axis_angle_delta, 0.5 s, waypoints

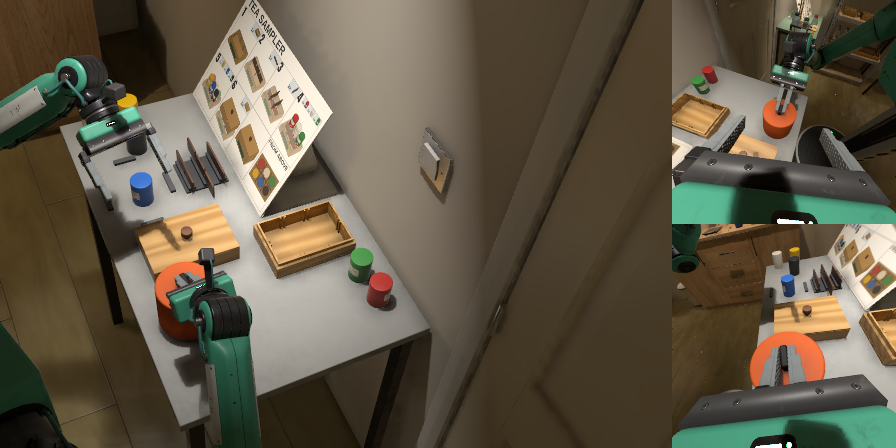R 500 39 125, 20 81 -54, 97 -24 0, 11. L 510 184 271, -8 -82 -57, -100 10 0, 110. Camera 2 -720 1418, 48 41 -78, 72 -69 9

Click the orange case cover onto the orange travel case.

right position: 0.0 0.0 0.4; rotation: -0.59 -0.74 -0.32 0.1; gripper: 0.0
left position: -0.1 0.0 0.1; rotation: 0.06 -1.00 0.05 0.1
